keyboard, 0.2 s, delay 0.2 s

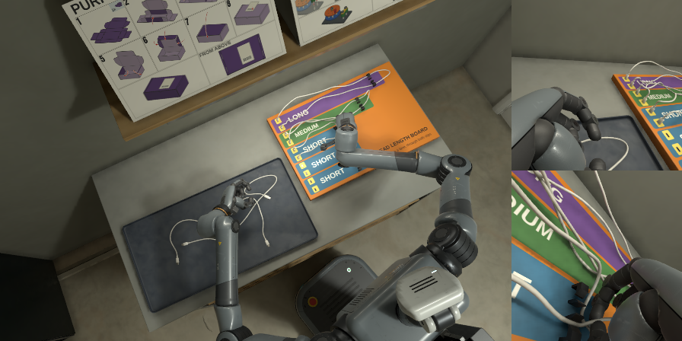R 274 1478 602, 34 94 3, -11 1 99, 0, tips 18 38 108, 24 51 109, 6 45 63, -14 42 56. L -90 1394 331, 75 64 16, 34 -18 -92, 9, tips 17 -28 107, 26 -65 109, 6 -44 75, -13 -40 67. Base. Camera 1508, -5 96 29, 100 5 0

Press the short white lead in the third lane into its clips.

R> f1
